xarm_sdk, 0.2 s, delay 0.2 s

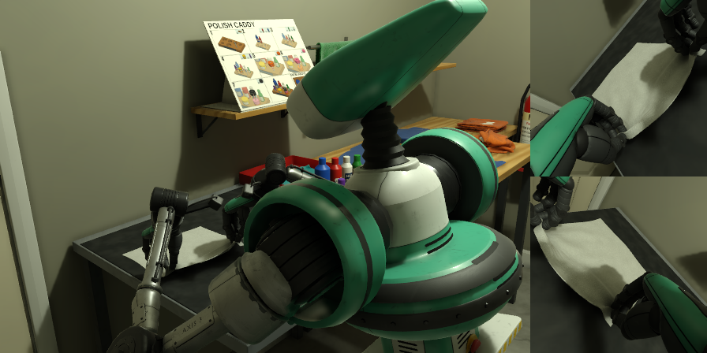R 551 -100 840, 1 0 -100, 97 25 0, 0, tips 17 47 121, 21 60 126, 4 58 125, -13 53 122, -27 55 109. L 559 102 844, 2 0 -100, -93 37 -2, 0, tips 17 -47 121, 22 -59 124, 4 -56 123, -12 -54 122, -28 -56 109. Base. Camera -290 663 1365, 66 -68 -30, -73 -69 -3
right.set_servo_cartesian([551.3, -100.3, 839.9, 179.7, 0.1, 104.6])
right.set_gripper_position(0)
right.move_thumb(16.7, 47.2, 121.1)
right.move_index(20.6, 60.5, 125.9)
right.move_middle(4.2, 58.3, 124.8)
right.move_ring(-12.7, 53.4, 121.6)
right.move_little(-27.4, 55.0, 109.4)
left.set_servo_cartesian([558.9, 102.1, 843.6, -179.0, 0.1, -111.8])
left.set_gripper_position(0)
left.move_thumb(16.7, -46.8, 120.9)
left.move_index(21.7, -58.6, 124.4)
left.move_middle(4.4, -55.7, 123.0)
left.move_ring(-12.3, -54.3, 121.7)
left.move_little(-28.0, -56.5, 109.3)
base.move(0.0, 0.0, 0.0)

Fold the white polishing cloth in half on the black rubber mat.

right.set_servo_cartesian([552.1, -100.3, 841.9, 179.7, 0.1, 104.6])
right.move_thumb(18.8, 65.1, 112.0)
right.move_index(20.4, 44.4, 119.4)
right.move_middle(4.3, 52.5, 122.3)
right.move_little(-27.3, 55.4, 109.4)
left.set_servo_cartesian([559.9, 101.2, 845.3, -179.0, 0.1, -111.8])
left.move_thumb(18.1, -62.4, 112.5)
left.move_index(20.4, -44.8, 119.1)
left.move_middle(4.8, -53.8, 122.6)
left.move_little(-27.9, -56.4, 109.3)
